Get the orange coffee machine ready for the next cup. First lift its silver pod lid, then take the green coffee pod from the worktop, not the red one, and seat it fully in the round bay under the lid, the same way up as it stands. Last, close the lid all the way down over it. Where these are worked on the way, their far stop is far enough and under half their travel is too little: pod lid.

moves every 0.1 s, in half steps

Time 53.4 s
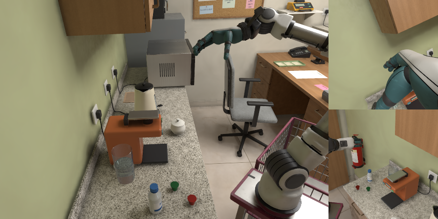C530 R538559448447553434418489557096t515488623i521606624m504606625r487607622e664572421

R504498500
Rm500498500
Ri498500500m500481499r500489501
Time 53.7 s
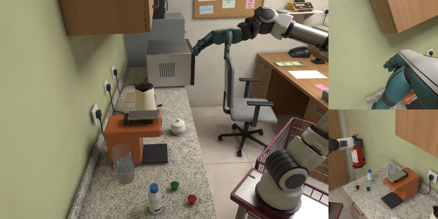C530 R538559448447553434418489557096t515488623i521606624m504605625r487606622e664572421

Ri496500500m500456485r500458494
Ri495500500m502444462r502436467
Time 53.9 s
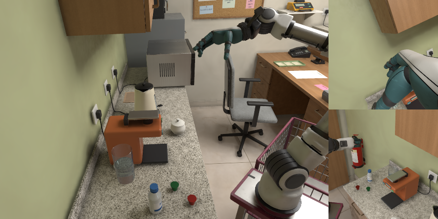C530 R538559448447553434418489557086t515488623i518605624m504574618r487579621e664572421

Rm502458456r503448447
Ri498500500m502481468r502476456
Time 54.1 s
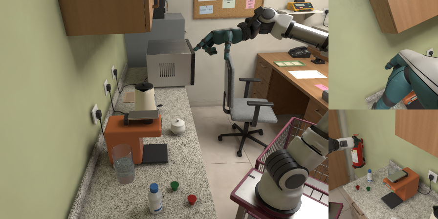C530 R538559448447553434418489557073t515488623i516605624m505548592r489543592e664572421

Rr501496478
Rm500499493r500499493
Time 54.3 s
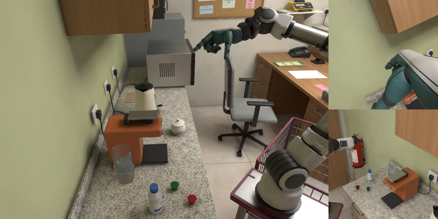C530 R538559448447553434418489557071t515488623i516605624m506543579r490540571e664572421

Rt500501500i499499500m500500495r500500495
R501502502501502502500t500510501i499492501r500501496
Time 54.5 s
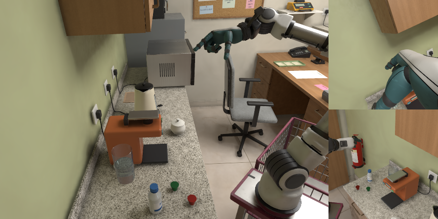C530 R538559448447553434418489557071t515488623i515605624m506543576r490539568e664572421

R495512504504508505500t500507502i500493502
R486526508508514510500t500522503i500478503m500500497r500500497
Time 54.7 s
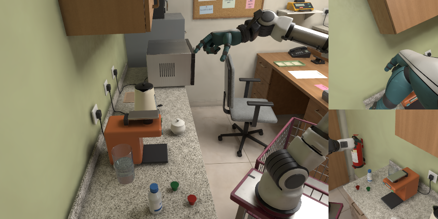C530 R536561449443553437421486560061t515495625i515598626m506544574r490540566e665573420

R478540511511520513500t500508501i500492501m500500499r500500499
R472550515513526516500t501520501i501481501m500500498r500500498
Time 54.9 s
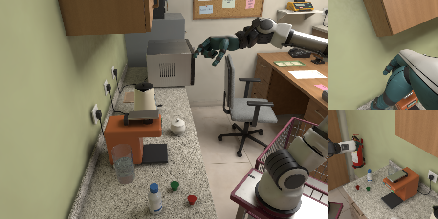C530 R533566450436552444427479565045t515506626i515587627m506544573r490540565e667574418

R468558517514530518500t500492498i500509498m500500502r500500501
R467562519513530516500
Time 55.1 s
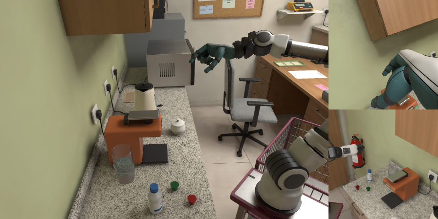C530 R528573453426550454436471571044t516506626i515587627m506544573r490540565e669575417

R465566520510532515500r500500502
R459574522506534515500
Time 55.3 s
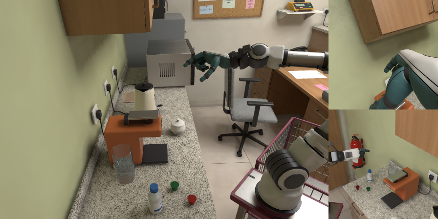C530 R524581455419547465447465577056t515498624i515595625m506544574r490540566e669576417

R456578526502534512500
R456580530498534507500
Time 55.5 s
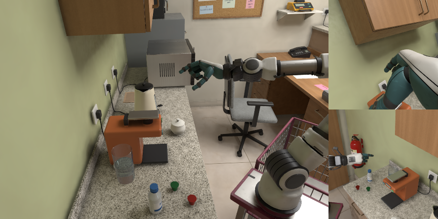C530 R518590458414544476458463583057t515498624i515596625m506544574r490540566e667575420

R455580533494534502500
R454578535490532495500
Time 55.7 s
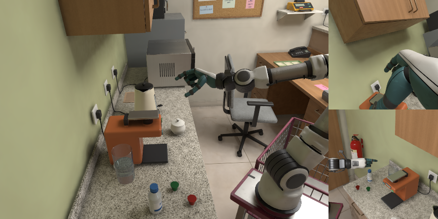C530 R514597461411543483466465587057t515498624i515596625m506544574r490540566e661571422

R454576537485530489500
R458570536481528484500
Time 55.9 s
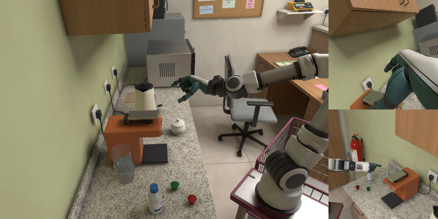C530 R508607467412547492477473593057t515498624i515596625m506544574r490540566e650566420

R462564534479524480500
R466558535481522478500
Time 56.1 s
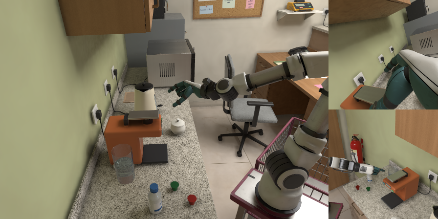C530 R504615471416554496483482597057t515498624i515596625m506544574r490540566e638561414

R468554534482520477500e395476461
R469550531482518477500
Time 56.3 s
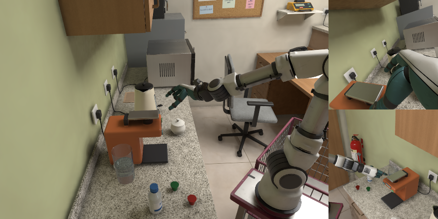C530 R500621474421561498489490599057t515498624i515596625m506544574r490540566e627558409

R470546529483516479500
R476536522486512482500
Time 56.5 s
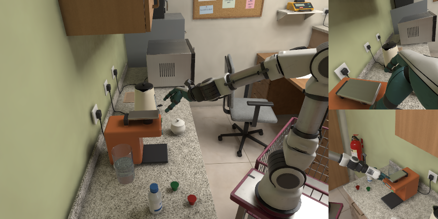C530 R497627477426567498494496600057t515498624i515596625m506544574r490540566e618557409

R484524515490508487500
R494512507495506491500
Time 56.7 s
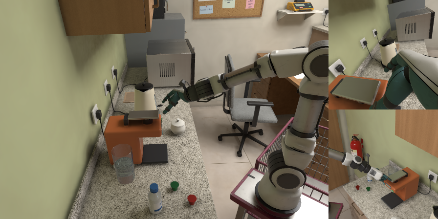C530 R495629479429570498497500600057t515498624i515596625m506544574r490540566e613557410

hold
R503498501
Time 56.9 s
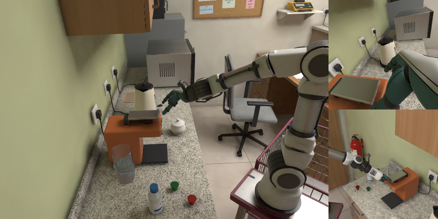C530 R495630479429571498498500600057t515498624i515596625m506544574r490540566e612557411

hold
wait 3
R506494500
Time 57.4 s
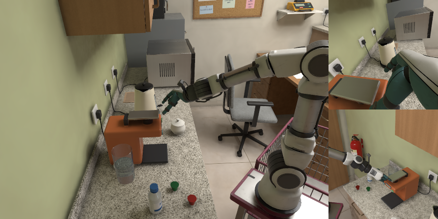C530 R495630479429571498498500600057t515498624i515596625m506544574r490540566e612557411

hold
hold
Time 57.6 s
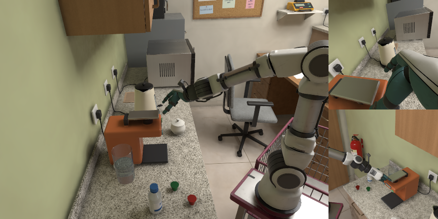C530 R495629479429571498498500600057t515498624i515596625m506544574r490540566e612557411

R504496500
hold
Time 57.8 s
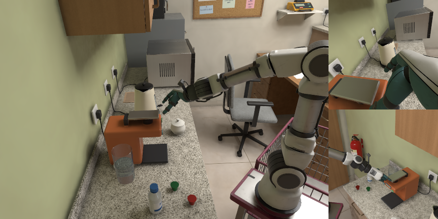C530 R495629479429571498498500600057t515498624i515596625m506544574r490540566e612557411

Rt500502500i500498500
R494506500t500505501i500495501m500500499r500500499
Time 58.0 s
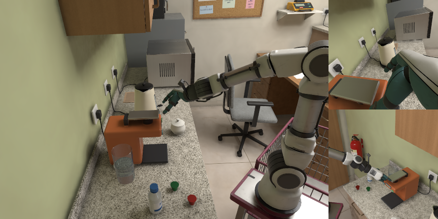C530 R495629479429571498498500600056t515498624i515595625m506544574r490540566e612557411

R484518502t500502500i500498500m501500500r500500499
R474530504t500506501i500494501m500500499
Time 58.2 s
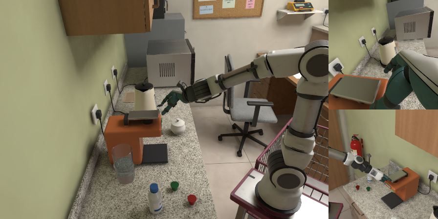C530 R493631479429571498498500600052t515501625i515592626m506544574r490540566e609557411

R469534503t500514500i501487500m500500497r500500498
R472532500t500501500i500499500m499500500r500500501
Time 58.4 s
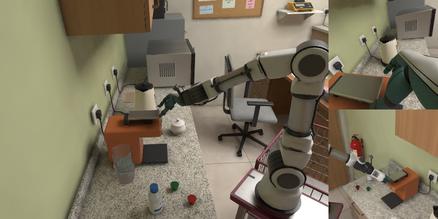C530 R490635479429571498498500600045t515505625i515587626m506544573r490540565e604557413

R478526500t500496499i500505499m500500501r500500501
R489516500t499493499i499507499
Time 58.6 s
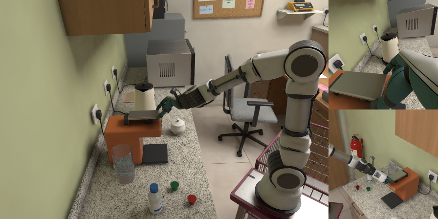C530 R487639479429571498498500600047t516504625i515589626m506544573r490540566e600557414

hold
Rt500499500i500501500
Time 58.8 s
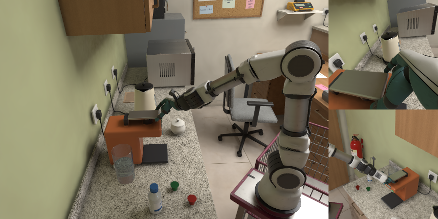C530 R486640479429571498498500600052t515501624i515592625m506544574r490540566e599558414

R504496499t500503500i500496500
Rt500506500i500494500
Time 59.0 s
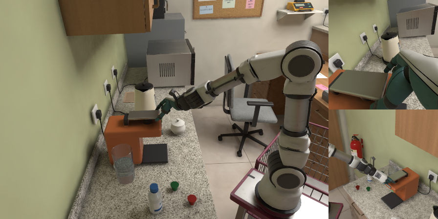C530 R486640479429571498498500600051t515501624i515592625m506544574r490540566e599558414

Ri500494500
Rt500506500i500494500
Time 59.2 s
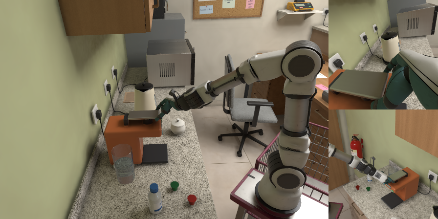C530 R486640479429571498498500600045t515506624i515588625m506544574r490540566e599558414

Rt500505500i500499500
Rt500502500i500497500
Rt501517499i502482499m500500498r500500498
Rt502532495i503466495m500500497r500500497
Rt503541491i504458490m500500497
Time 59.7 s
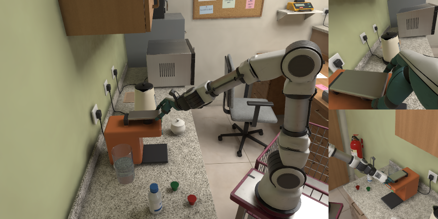C530 R486640479429571498498500600041t515509624i515585625m506544572r490540564e599558414

Rm500500497r500500497
Rt503542490i504458489m500500497r500500497
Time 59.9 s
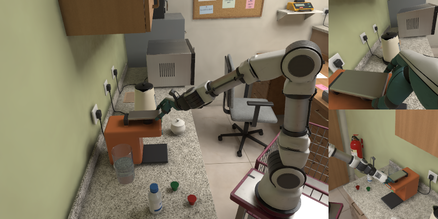C530 R486640479429571498498500600040t515509624i514585625m506544570r490540562e599558414

Rm500500497
Rm500500497r500500497
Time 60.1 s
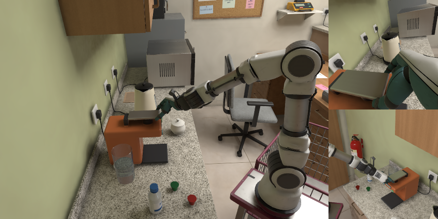C530 R486639479429571498497500600040t514509624i512585625m506544568r490540560e599558414

hold
R507494502i507458490m500500497r500501497
R507490502
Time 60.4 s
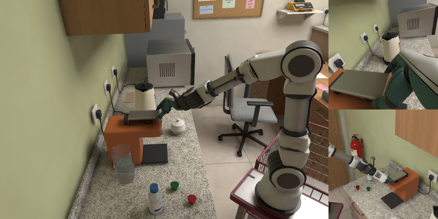C530 R486639479429571498497500600040t514509624i513585625m506544566r490541559e599558414

R509486501m500500497r500501498
R507482502
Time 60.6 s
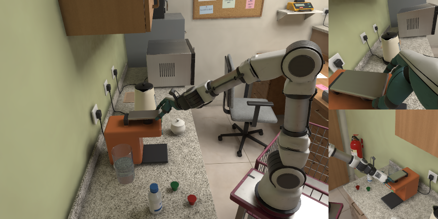C530 R486639479429571498497500600040t514509624i514585625m506544565r490541557e600558414

R507480502
Rm500501499r500501499
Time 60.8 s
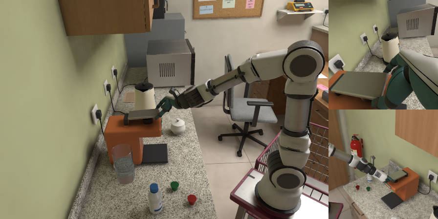C530 R487637479429571498498500600040t516509625i516585625m506544564r490541557e601557414

hold
hold
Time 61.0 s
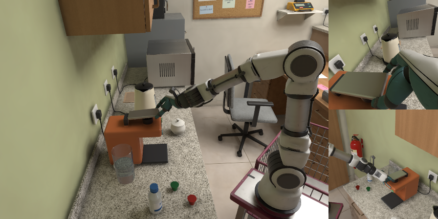C530 R486637479429571498498500600041t516509625i516585625m506545563r490542556e601557414

R503482501
R498464501
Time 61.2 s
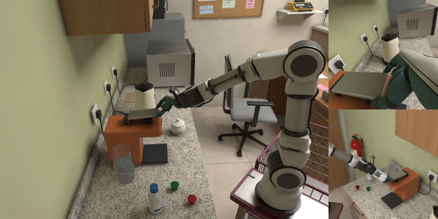C530 R486636479429571498498500600041t515509624i516585625m506545563r490542556e601557414

R490442502
R481426501
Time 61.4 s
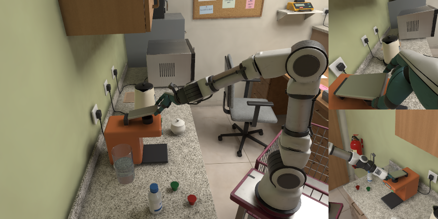C530 R485631479429571498498500600041t515509624i515585625m506545563r490542556e602557413

R468418500
R455418500
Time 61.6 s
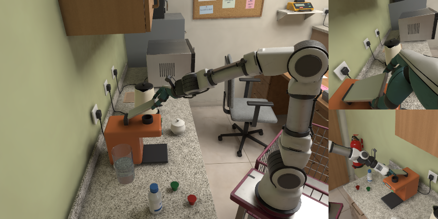C530 R483625479429571498498500600041t515509624i515585625m506545563r490542556e603557413

R444424500
R435434499
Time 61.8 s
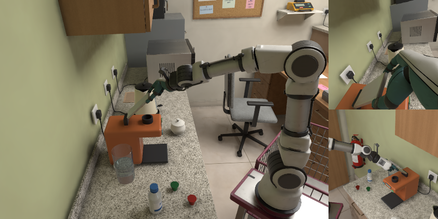C530 R477617479430571498498501600041t515509624i515585625m506545563r490542556e600558413

R431446499
R437460499
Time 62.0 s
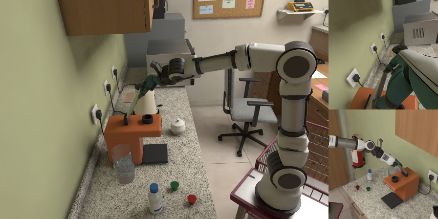C530 R468609479430571498498501600041t515509624i515585625m506545563r490542556e594558415

R452474499
R470482501t503532494i503468494r500501500
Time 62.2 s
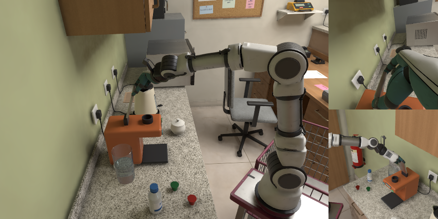C530 R462607479430571498498501600041t515509624i515585625m506545563r490542556e589559415

R487488501t501511500i501489500r500501500
Rt500499500i500501500r500499500
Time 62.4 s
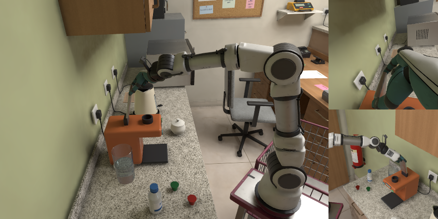C530 R460606479430571498498501600041t514509624i515585625m506545563r490543556e587560416

Rt500497500i500503500r500499500
Rt500496500i500505500
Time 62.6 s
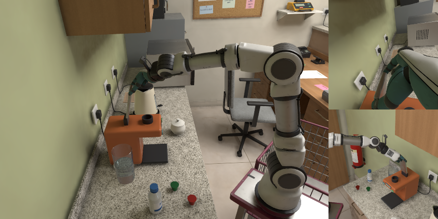C530 R460606479429571498498500600045t514506625i515587625m506545563r490542556e587560416

Rt501490499i500510500m500499505r500499504
Rt501493500i500507500m500498507r500499505
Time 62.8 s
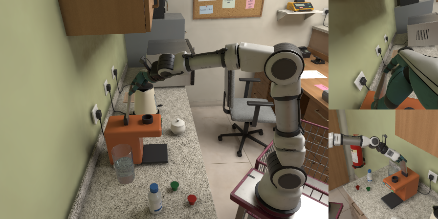C530 R460605479429571498498500600050t514503624i515592625m506544564r490542557e587560416

Rt501497500i500501500m500498508r500500507
Rm500500506r500499506
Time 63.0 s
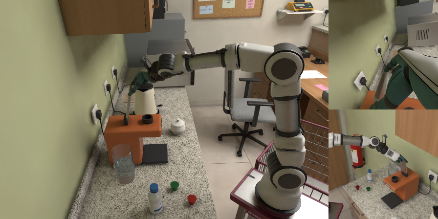C530 R460605479429571498498500600055t515499624i515595625m506543570r490541561e587560416

Rt500502500m500501504r500499505
hold
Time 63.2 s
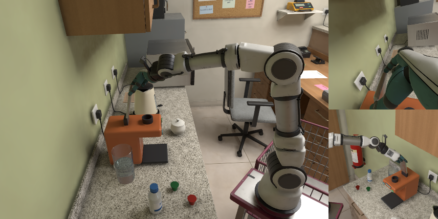C530 R460606479429571498498500600053t515500624i515593625m506543573r490540565e587560416

Rm500500502
Rm500500501
R506496500t500499500i500501500
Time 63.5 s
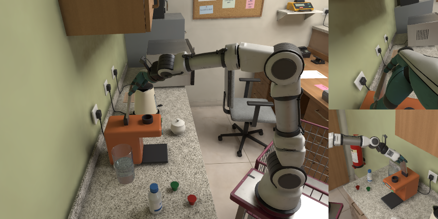C530 R460606479429571498498500600052t515501624i515593625m506543574r490540566e587560416

R520496501
R538496498t500506500i500494500
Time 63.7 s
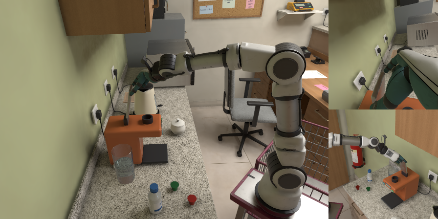C530 R462606479429571498498500600054t515500624i515594625m506544574r490540566e588559416

R554510485500502500500t500512500i500488500
R559532469499506498500t500512500i500488500
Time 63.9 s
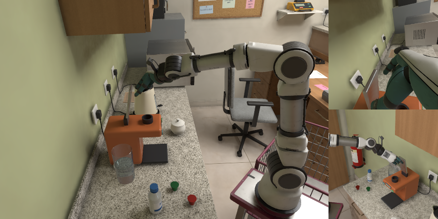C530 R468608477429571499499500600041t515508624i515585625m506544574r490540566e593558414

R555552455499510496500t500504500i500496500
R550564446500512496500t501517498i501484498m500500498r500500498
